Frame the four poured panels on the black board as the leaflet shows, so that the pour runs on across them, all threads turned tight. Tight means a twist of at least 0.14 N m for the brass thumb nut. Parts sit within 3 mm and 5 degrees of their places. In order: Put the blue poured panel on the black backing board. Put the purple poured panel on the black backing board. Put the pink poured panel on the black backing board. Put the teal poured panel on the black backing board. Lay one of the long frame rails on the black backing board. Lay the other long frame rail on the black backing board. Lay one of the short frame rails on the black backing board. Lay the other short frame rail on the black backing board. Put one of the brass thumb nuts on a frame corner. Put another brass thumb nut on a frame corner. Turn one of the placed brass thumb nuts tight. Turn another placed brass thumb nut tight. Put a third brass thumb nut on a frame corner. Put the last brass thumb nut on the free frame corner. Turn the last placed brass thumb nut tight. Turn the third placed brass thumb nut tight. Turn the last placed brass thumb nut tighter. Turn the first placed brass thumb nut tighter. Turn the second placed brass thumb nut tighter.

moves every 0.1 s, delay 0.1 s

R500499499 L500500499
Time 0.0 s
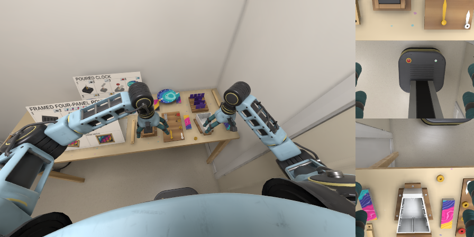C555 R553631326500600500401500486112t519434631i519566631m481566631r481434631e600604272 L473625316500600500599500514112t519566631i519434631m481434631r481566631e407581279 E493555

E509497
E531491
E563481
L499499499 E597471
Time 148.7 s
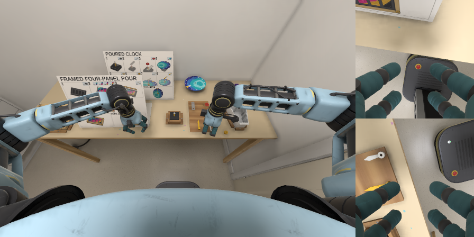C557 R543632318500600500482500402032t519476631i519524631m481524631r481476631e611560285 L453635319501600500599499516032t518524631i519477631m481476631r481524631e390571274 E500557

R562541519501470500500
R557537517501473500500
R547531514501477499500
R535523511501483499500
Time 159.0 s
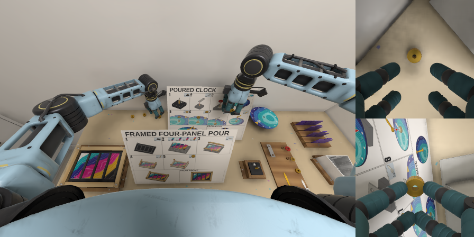C557 R557608328500600500484500401015t519485631i519517630m481506628r481494627e616550279 L469651352501600500570499428032t518524631i519476631m481476631r481524631e419576296 E500557

L498528498
L499528498
L500523498
L500516498
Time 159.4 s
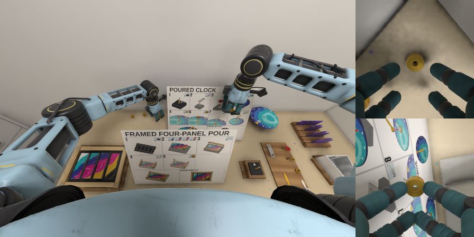C557 R557608328500600500484500401015t519485631i519517630m481506628r481494627e616550279 L469659351501600499570499428032t518524631i519476631m481476631r481524631e422580295 E500557

L500508499
hold
hold
hold
R493494495500492500500 Lt500487500i500513500m500512500r500488500
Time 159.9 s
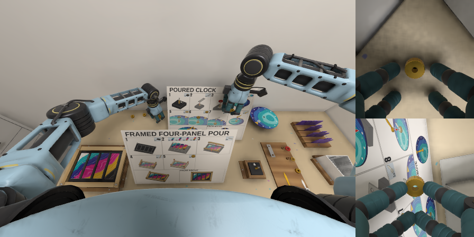C557 R557608328500600500484500401015t519485631i519517630m481506628r481494627e616550279 L469662351501600500570499428032t518524631i519476631m481476631r481524631e423581295 E500557

R485487490500483500500
R473476483500469500500 Lt500491500i500508500m500512500r500489500
R464467478500458500500 Lt500497498i500506497m500504498r500497498
R458462475500451500500 Lt500494496i500512494m500507496r500494496
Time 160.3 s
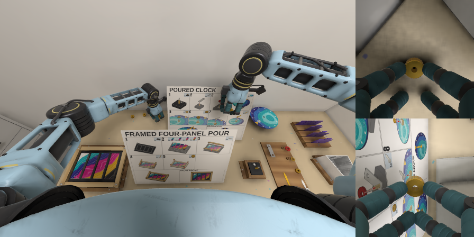C557 R550601324500600500515500401015t519485631i519517630m481506628r481494627e613548282 L469661352501600500570500428017t518516632i519483632m481488631r481513631e423581295 E500557

R457462474500449500500e479483519 L499499499t500490495i500518492m500511494r500489494
R461466476500454500500e479484518 L499488499i500516493r500491496
R468471479500461500500e481485515 L499474498500499500500t500488495i500517493m500507496r500493497
R477478484499472500500 L499456497500497500500t500488496m500506497
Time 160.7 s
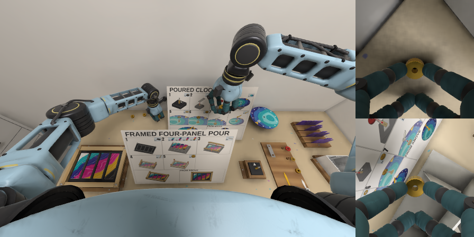C557 R538590316500600501561501421015t519485631i519517630m481506628r481494627e607542287 L469660351501600500570499428015t518515631i519484631m481494627r481507627e422579295 E500557

R484485489499481500500 L498447494500491500500t500489496
R492492494499490500500 L496456484499475500500
L493473474499457500500
L491488467499445500500
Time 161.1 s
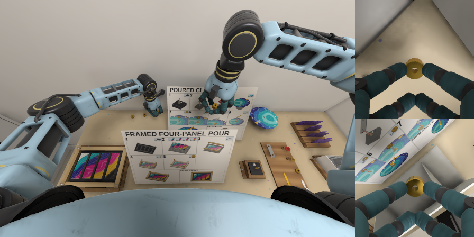C557 R532586313500600500578500437015t519485631i519517630m481506628r481494627e604541289 L468644347501600500586500448015t518515631i519484631m481494627r481507627e414574294 E500557

L490493465499440500500
L488494470498439500500
L487493478498439500500
L484492494499439500500
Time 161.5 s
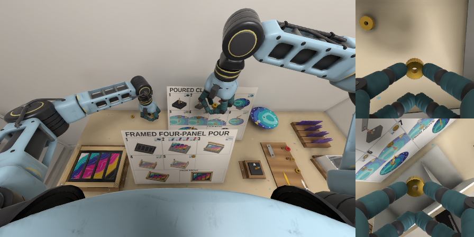C557 R533586313500600500578500437015t519485631i519517630m481506628r481494627e604541290 L465642338501600500600499509015t518515631i519484631m481494627r481507627e405574288 E500557

L482491507499439500500
L480490519499440500500
L480489523499443500500
L481490523499449500500
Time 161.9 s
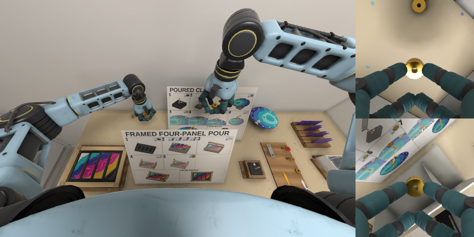C557 R533586313500600500577500437015t519485631i519517630m481506628r481494627e604541290 L458639341501600500568499573015t518515631i519484631m481494627r481507627e404574287 E500557

L484491520500457501500
L488493514500468501500
L492495509500479501500
L496497504500489500500
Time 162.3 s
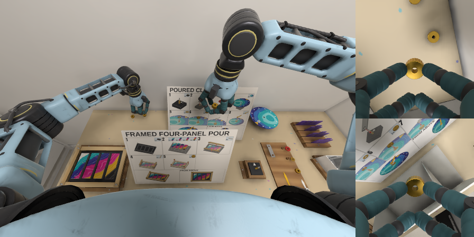C557 R533586313500600500577500437015t519485631i519517630m481506628r481494627e604541289 L453636348501600499523501597015t518515631i519484631m481494627r481507627e405574288 E500557

hold
hold
hold
B499502500
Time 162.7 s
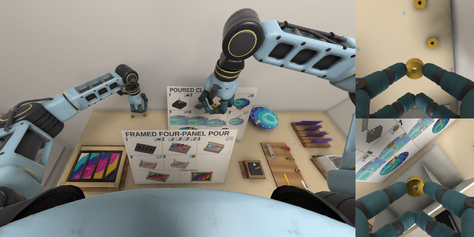C557 R533586313500600500577500437015t519485631i519517630m481506628r481494627e604541289 L452636348501600499519500598015t518515631i519484631m481494627r481507627e405574288 E500557

B494509500
R499499498 B488518500
B482528499
B477537499
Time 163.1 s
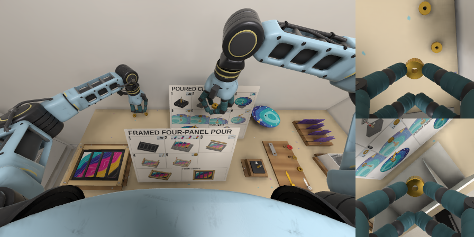C558 R532586313500600500577500437015t519485631i519517630m481506628r481494627e602541288 L451635347501600499519501598015t518515631i519484631m481494627r481507627e403574287 E500557

B472545499
B468550499
B466554498
R500500499 B465556498
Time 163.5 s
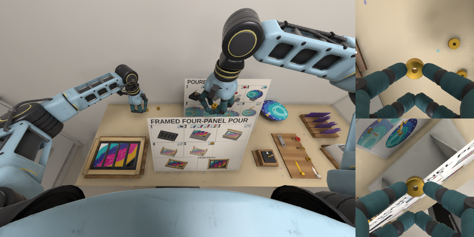C557 R532585313500600500577500437015t519485631i519517630m481506628r481494627e607541291 L452635348501600499519500598015t518515631i519484631m481494627r481507627e407574290 E500557

B464557499
B464556499
B466553499
B470548498
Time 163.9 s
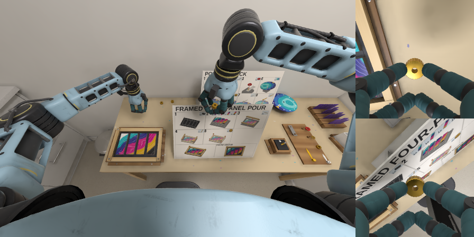C557 R533585313501600500577500437015t519485631i519517630m481506628r481494627e605541290 L452636348501600499519500598015t518515631i519484631m481494627r481507627e405574288 E500557

B474542499
L503499501500499501500 B479534499
B484525499
L502499500 B490515499
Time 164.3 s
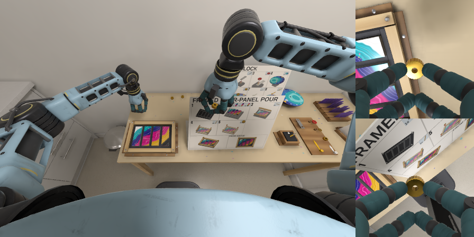C557 R533586314501600500577499437015t519485631i519517630m481506628r481494627e606541290 L453636349501600499518500598015t518515631i519484631m481494627r481507627e406574289 E500557

hold
hold
hold
hold
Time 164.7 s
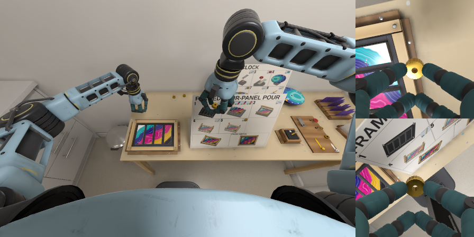C557 R532586313500600500577500437015t519485631i519517630m481506628r481494627e603541289 L452636348501600499518501598015t518515631i519484631m481494627r481507627e404574288 E500557

hold
hold
hold
hold
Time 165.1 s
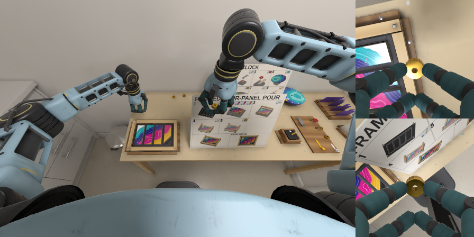C557 R532585313500600500577500437015t519485631i519517630m481506628r481494627e604541290 L452635348501600500518500598015t518515631i519484631m481494627r481507627e405574288 E500557

R500501499 L500500499500499500500
R496508496500498500500 L498501499500492500500
R490518492500496500500 L495503499500483500500
R482533488500493500500 L490506499500470500500
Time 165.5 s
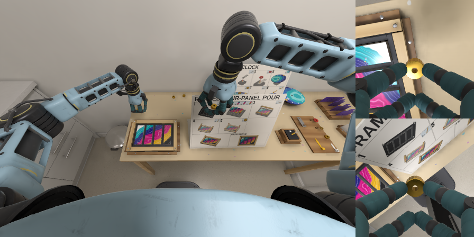C557 R531588312500600500579499438015t519485631i519517630m481506628r481494627e603542290 L451636348501600499510501599015t518515631i519484631m481494627r481507627e404574288 E500557

R475546484500490500500 L487509499500459501500
R470556481500488500500 L484511500500450501500
R467560479501487501500e474524518 L484513500499446500500
R467562479501487501500e471525518 L483512500500445500500
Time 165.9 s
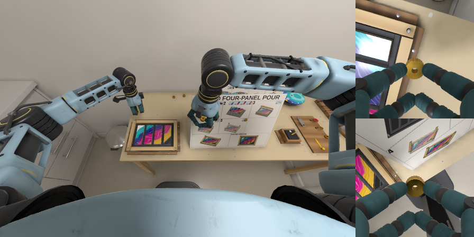C557 R522606307501600499586499449015t519485631i519517630m481506628r481494627e597549296 L446640348501600499457501590015t518515631i519484631m481494627r481507627e403576286 E500557

R467562478501487501500e469527516 L483513499500445501500
R467563478500486501500e465529515 L483512499500445501500
R467562479500486501500e464532512 L483512499499445501500
R468560479500487501500e463532509 L483512500500445501500
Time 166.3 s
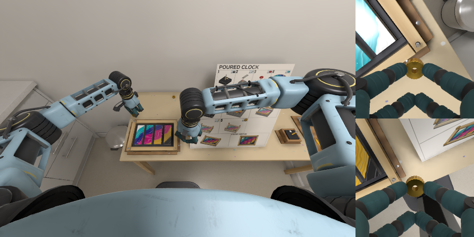C557 R510628300501600499593499464015t519485631i519517630m481506628r481494627e584559301 L440644348500600499410501544015t518515631i519484631m481494627r481507627e402579283 E500557

R469557480501488501500 L483512500500445501500
R473551482501489502500 L484512499500446501500
R478542485501491502500 L485512499500448500500
R485530489501493501500 L487510500500454500500
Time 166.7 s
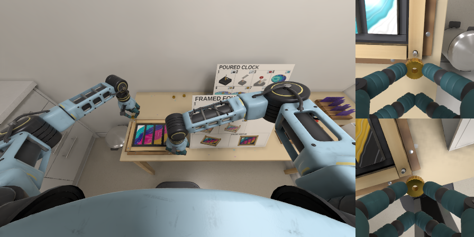C557 R500647294501600499597499476015t519485631i519517630m481506628r481494627e573569303 L435649349500600499402500480015t518515631i519484631m481494627r481507627e401581281 E500557

R491520493 L490508499500462501500
R495510496501498501500 L493505499500473501500
L496503499500482501500
L498501499500490500500
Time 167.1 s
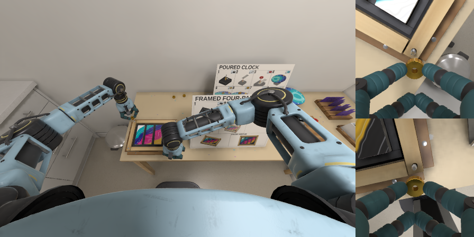C557 R497652292500600500598500480015t519485631i519517630m481506628r481494627e569572302 L431652349500600499417499444015t518515631i519484631m481494627r481507627e401583280 E500557

hold
hold
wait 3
R502500499
hold
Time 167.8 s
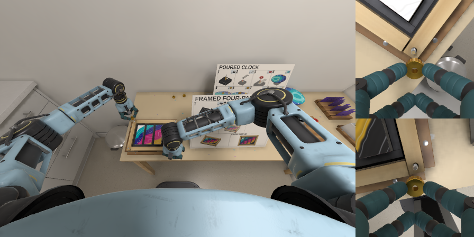C557 R497652292500600500598500480015t519485631i519517630m481506628r481494627e569572302 L431652349500600499419499442015t518515631i519484631m481494627r481507627e401583280 E500557

L502499499
hold
hold
hold
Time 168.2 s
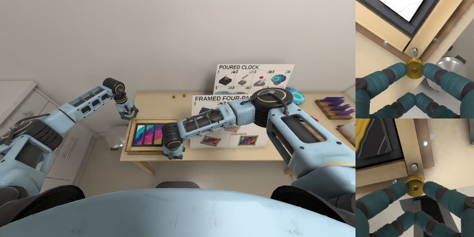C557 R498652292500600500598500480015t519485631i519517630m481506628r481494627e569572302 L431652349500600499419499442015t518515631i519484631m481494627r481507627e401583280 E500557

R501499500
R501500502 L502499497
R502500504 L503499495
R502500505 L504499494501500500500
R502500506 L504500494
R502501506 L504501494
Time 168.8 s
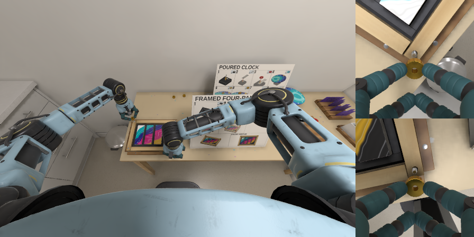C557 R498652294500600500598500480015t519485631i519517630m481506628r481494627e570572302 L432652348500600499419500442015t518515631i519484631m481494627r481507627e400583279 E500557

R502501506 L505501494
R502501506 L505502494
R502502505 L504502495
R502504503 L503504497
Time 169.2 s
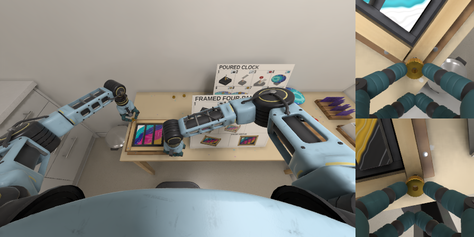C557 R498653296500600500598500480015t519485631i519517630m481506628r481494627e570572302 L433653346500600499419500442015t518515631i519484631m481494627r481507627e400583278 E500557

R501506500 L502504498
R501506499 L501504499i500518493m500505498
hold
L501501499
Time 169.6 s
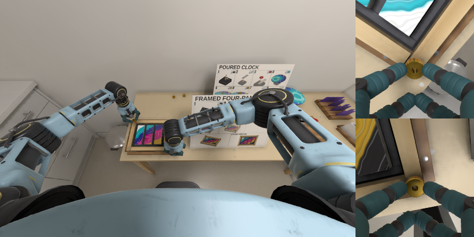C557 R498655297500600500598500480015t519485631i519516630m481506628r481494627e570573302 L434654346500600499419500442015t518515631i519484631m481494627r481507627e400584279 E500557

hold
hold
hold
R497500501500524500500 L504499500500524500500
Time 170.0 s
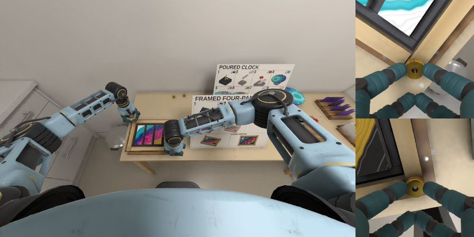C557 R498655297500600500598500480015t519485630i519516630m481506628r481494627e570573302 L434655346500600499419500442015t518515631i519484631m481494627r481507627e400584279 E500557

R494500503500548500500i501484494 L508499502500548499500
R492500505500566500500 L510499501500566499500
R492500507500571500500 L511499500501571500500
R494500509500572500500 L511499497501572500500
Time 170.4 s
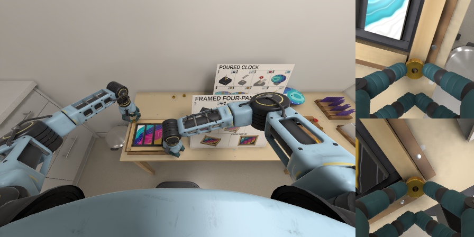C557 R496655298500600500565500424015t518485630i519517631m481506628r481494627e569578300 L436655346501600499400501504015t518515631i519484631m481494627r481507627e401583280 E500557

R496500510501572500500e498513495 L511499495501572500500
R499500511501572500500 L510499493500572500500
R501500511501572500500 L508499492500572500500
R504500511501573500500 L506499490501572499500
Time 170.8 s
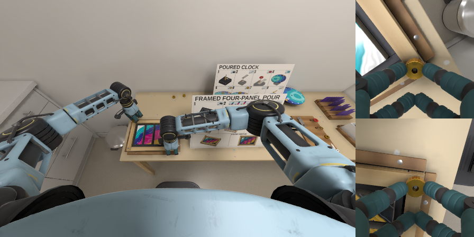C557 R495655302500600500484500401015t518485630i519517631m481506628r481494627e569583298 L440655345500600499439501579015t518515631i519484631m481494627r481507627e401581281 E500557

R506500510501573500500 L504499489501572499500
R508500508501572500500 L502499489501572499500
R509500506500572500500 L500499489500572500500
R511500504501572500500e510513490 L497499489500572500500
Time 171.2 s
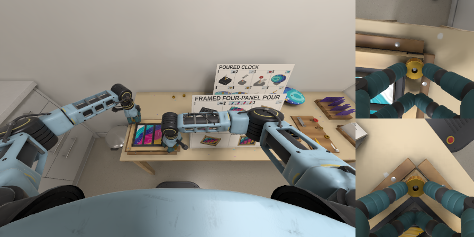C557 R497655305501600500420500440015t519485630i519517631m481506628r481494627e572588295 L441655342501600500510500599015t518515631i519484631m481494627r481507627e399579280 E500557

R512500502501572500500 L496499490501572500500
R512500500501572500500 L493499491501572500500
R512500497501572500500 L492499493501572500500
R511500495501573500500 L491499495500572500500e494490499
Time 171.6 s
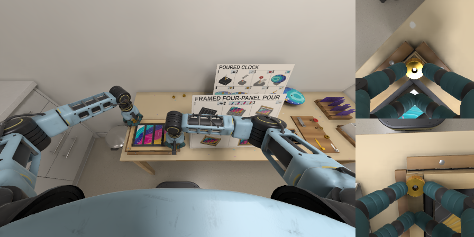C557 R500655306501600500403501523015t519485631i519516631m481506628r481494627e575594291 L439655339501600500583500556015t518515631i519484631m481494627r481507627e396577279 E500557

R510500493501573500500 L491499498500572500500
R508500491501572500500 L490499500500572499500
R506500489500572500500e503519480 L491499502500572499500
R504500489500572500500e500519479 L492499504501573499500
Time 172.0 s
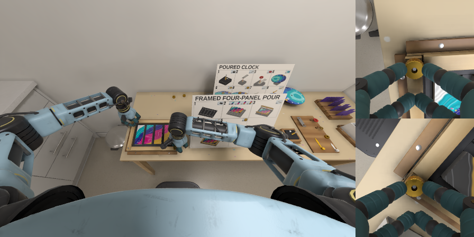C557 R504655304501600500455500589015t519484631i519515630m481506628r481494627e578601284 L435655338501600499596499473015t518515631i519484631m481494627r481507627e395574279 E500557

R502500488501573500500e497520478 L493499506501573500500t500490497i500519492
R499500488501573500500e492521476 L495499508501573500500
R496500489501573500500e488522475 L497499509501572500500
R494500490501572500500e484521474 L499499509500572500500
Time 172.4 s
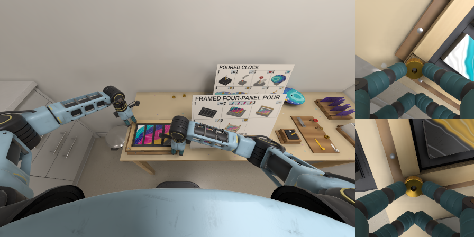C557 R504655299500600500550500587015t518484631i519515630m481506628r481494627e576608276 L432655341501600500531499405015t518515631i519484631m481494627r481507627e395573280 E500557

R493500492501568500500e482520475 L501499509501568500500
R495500494501548500500e486513482 L502499506500548500500
R498500497500525500500 L502499502500525500500
hold
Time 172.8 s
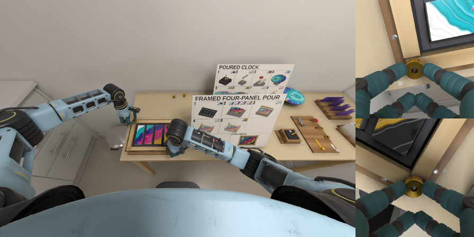C557 R502655297500600500590500543015t518484631i519515630m481506628r481494627e571614269 L432655344501600499471500404015t518515631i519484631m481494627r481507627e397572282 E500557

hold
R501500499
Rt500508497i500489496m500496498r500504498 Lt500492497i500515494m500504498r500496498
Rt500503499i500496498m500499499r500501499 Lt500497499i500505498m500501499r500499499
Rt500499500i500501500m500501500r500499500 Lt500501500i500499500m500499500r500501500
R501500499500499500500t500497500i500503500m500503500r500497500 L501499499500499500500t500503500i500497500m500497500r500503500
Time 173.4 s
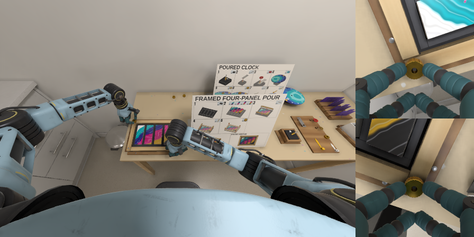C557 R501655297500600500592500540017t518483631i519517631m481507628r481493628e571614269 L432655343501600499468500405017t518516631i519483631m481493627r481508627e397572281 E500557

R501500499500495500500t500495500i500505500m500505500r500495500 L501499498500495500500t500505500i500495500m500495501r500505501
R503500500500476500500t500494500i500506500m500510502r500490502 L501499495500475500500t500506500i500494500m500490502r500509502
R506500503500455500500t500497500i500503500m500511503r500489503 L501499492500452500500t500504500i500497500m500489503r500510503
R508499506500440500500m500509502 L502499490500435501500m500491503r500509503
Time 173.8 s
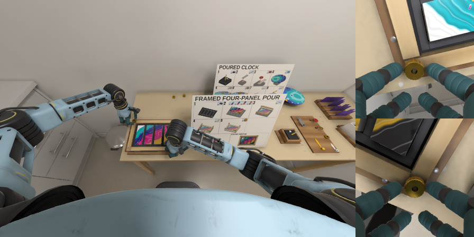C557 R502655297500600500580500560028t518477631i519522631m481515629r481484629e573612271 L432655342501600499493499400029t518522631i519477631m481485629r481515629e396573280 E500557

R508499508500434500500t500501500r500494501e515479526 L503500489500429501500m500494502r500506502
R506499509499433500500m500504501r500496501e513478527 L506499490500427501500m500496501
R504500510499433500500e509477526 L508499491500427500500
R501500510499433500500 L509499492499427500500
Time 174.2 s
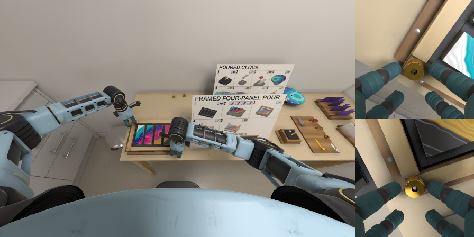C557 R504655301501600500512500599028t518478631i519522631m481521631r481479631e577605280 L434655339500600500572500430029t518522631i519477631m481479631r481521631e394574279 E500557

R499499510499433501500 L510499494499427500500r500501500
R497499509499433501500 L511499496500427500500
R495499509499433501500 L512500499500427500500
R493499507500432500500 L511499502500427500500
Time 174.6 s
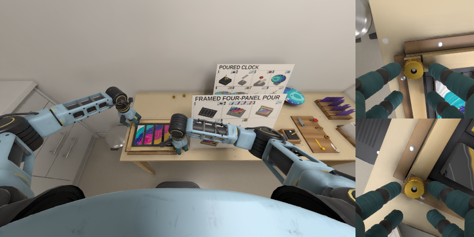C557 R503655304500600500436500577027t518478631i519522631m481522631r481478631e577598287 L437655338501600500599499511029t518522631i519477631m481478631r481522631e395576278 E500557

R492499506500432500500 L510499503499427500500
R491499503500432500500 L509499506499427501500
R490499501499433500500e490481516 L508499507499427501500
R490499498499433500500 L506500508500427501500e509505507
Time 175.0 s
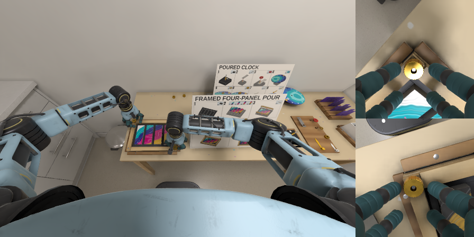C557 R499655306500600500400500506027t518478631i519522631m481522631r481478631e574592292 L440655340501600499555500584029t518522631i519477631m481478631r481522631e398579280 E500557

R490499497500433500500 L504499509500427501500
R491499495500433501500 L501499510500427501500
R492499493500432501500 L499499510500427500500
R494500490499432500500 L496499509500427500500
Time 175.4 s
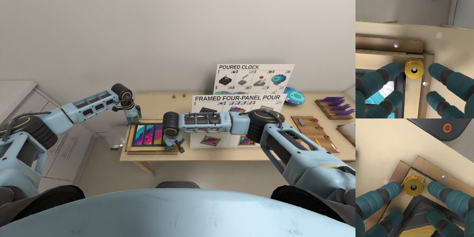C557 R495655304500600500435500424027t518478631i519522631m481522631r481478631e571586296 L440655344501600499460501592029t518522631i519477631m481478631r481522631e400580281 E500557

R495500489500432500500 L494499507500428500500
R497499489500433500500 L493499505499428501500
R499499488500433500500 L491499504499427501500
R502499488500433500500e498484507 L491500501499427501500
